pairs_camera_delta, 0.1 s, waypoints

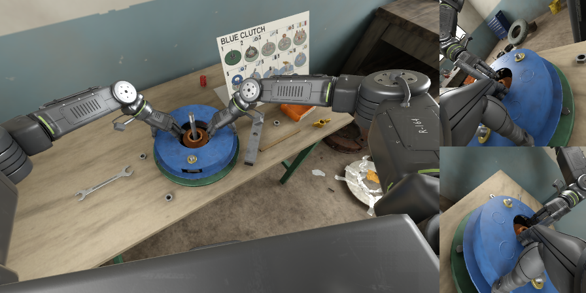R 9 -39 673, 1 53 85, -98 19 -11, 67, tips 14 -4 104, 16 84 106, 3 67 105, -11 71 102, -23 76 91. L -184 -30 667, -1 53 85, -99 -11 5, 67, tips 14 5 105, 16 -82 105, 3 -67 105, -10 -71 102, -22 -74 91. Base. Camera 1452, 0 -52 -85

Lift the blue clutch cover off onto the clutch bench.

R: position x=-1 y=-22 z=-37 rotation rx=+0.5 ry=-0.5 rz=+0.5 grip=-15 thumb thumb_x=-1 thumb_y=+37 thumb_z=-1 index index_x=+1 index_y=-14 index_z=+2 middle middle_x=+1 middle_y=-10 middle_z=-3 ring ring_x=+0 ring_y=+1 ring_z=+0 little little_x=-2 little_y=-5 little_z=+2 | L: position x=+0 y=-23 z=-36 rotation rx=+0.4 ry=+0.3 rz=-1.0 grip=-15 thumb thumb_x=+0 thumb_y=-34 thumb_z=+1 index index_x=+1 index_y=+18 index_z=+2 middle middle_x=+0 middle_y=+7 middle_z=-2 ring ring_x=+0 ring_y=+4 ring_z=+0 little little_x=-1 little_y=+4 little_z=+2 | base forward=+0 left=+0 turn_left=+0.0
